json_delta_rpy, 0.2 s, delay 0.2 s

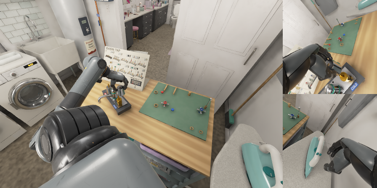R 526 -238 1109, 0 0 -100, 98 18 0, 34, tips 17 21 123, 26 72 125, 6 72 125, -15 72 121. L 302 569 1069, 3 1 -100, -97 23 -3, 38, tips 17 -19 123, 26 -73 124, 6 -74 125, -14 -43 56. Base. Head 54 45. Camera 97 66 1546, 42 57 -71, 81 -59 0

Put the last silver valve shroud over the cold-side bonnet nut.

{"left": {"position": {"x": -0.9, "y": 0.7, "z": -4.7}, "grip": 0.24}}
